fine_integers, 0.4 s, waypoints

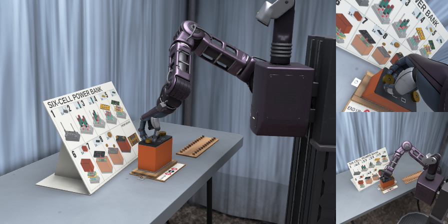R 457 42 123, -1 0 -100, 85 -53 -1, 18, tips 13 25 104, 20 56 105, 5 54 105, -8 34 49, -18 33 45. Base. Camera 356 1251 505, 4 -97 -23, -100 -4 3
45744,4189,12295,-27383,-15281,51,1766,1257,2498,10367,2037,5622,10479,485,5424,10460,-840,3392,4881,-1782,3287,4450,0,0,0

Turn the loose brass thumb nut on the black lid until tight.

45843,4299,12300,-30892,-5329,25,303,1516,3880,9980,1927,4908,10280,482,4886,10259,-895,3568,4713,-1766,3383,4312,5,8,1
